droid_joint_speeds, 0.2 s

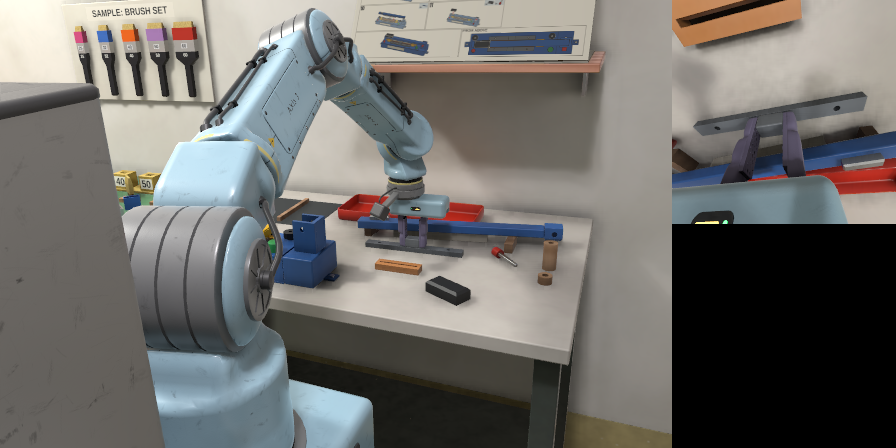R joints -15 65 -23 68 10 61 -31, 711 39 23, 1 0 -100, -4 100 -1, 26. Torso joints 535. Base. Camera -285 -308 454, 84 42 -35, 43 -90 -5

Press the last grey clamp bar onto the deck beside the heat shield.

[0.00, -0.02, 0.00, 0.01, -0.01, 0.02, 0.00, 0.75, 0.000, 0.000, 0.000, 0.00]
